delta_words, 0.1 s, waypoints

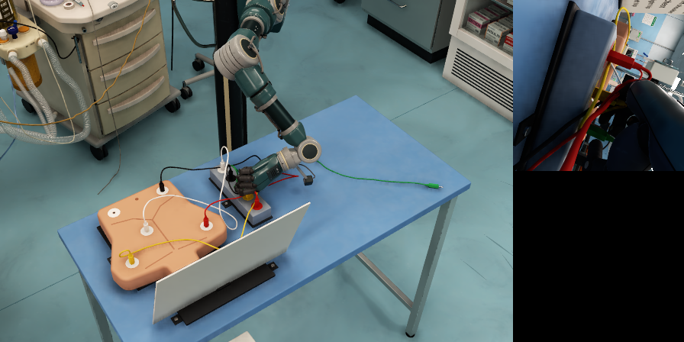R -67 1271 1288, -87 37 33, -35 2 -94, 10, tips 18 30 106, 17 66 108, 6 43 77, -10 40 66, -21 40 58. Base. Camera 1340, -1 69 72, 100 1 0

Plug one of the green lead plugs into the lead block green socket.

R up 2 tipnear 3 tipright 10 close 2t500500500i500498499m500500500r500500499l500500500 B500500500
